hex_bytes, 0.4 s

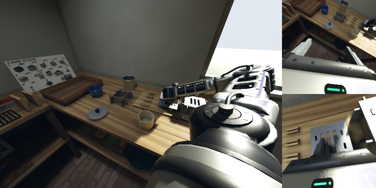R 205 412 553, 28 70 65, 92 0 -40, 31. L -297 106 22, 0 61 79, 100 5 -4, 110. Base. Head -51 33. Camera 1215, 0 54 84, 100 0 0

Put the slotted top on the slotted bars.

8B67A473B800800800FFF800800800800800800000800800800800800
